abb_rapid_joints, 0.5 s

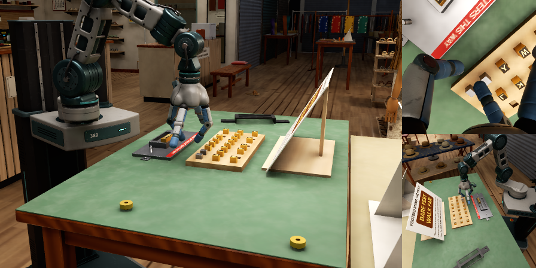R joints 27 -55 15 113 -3 53 4, 510 96 67, -2 2 -100, 90 44 -1, 27, tips 0 -23 157, 124 0 138, 0 23 157, -124 0 138. Torso joints 577. Base. Camera 1358 -717 400, -68 69 -27, 71 70 0
MoveAbsJ [27.1,-55.1,14.6,112.7,-2.5,53.3,4.0], vmax, fine, tool0;
g_MoveTo 27.0;
Set_thumb [0.0,-23.0,157.3];
Set_index [124.2,0.0,138.0];
Set_middle [0.0,23.0,157.3];
Set_ring [-124.2,0.0,138.0];
Set_torso [576.8];
Set_base [0.0,0.0,0.0];

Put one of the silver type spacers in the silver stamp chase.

MoveAbsJ [26.2,-48.5,22.8,103.6,-2.6,53.5,-1.2], vmax, fine, tool0;
Set_thumb [0.0,-23.4,157.3];
Set_index [123.9,0.0,138.5];
Set_middle [0.0,23.3,157.0];
Set_ring [-123.9,0.0,138.6];
Set_base [0.1,0.0,0.0];
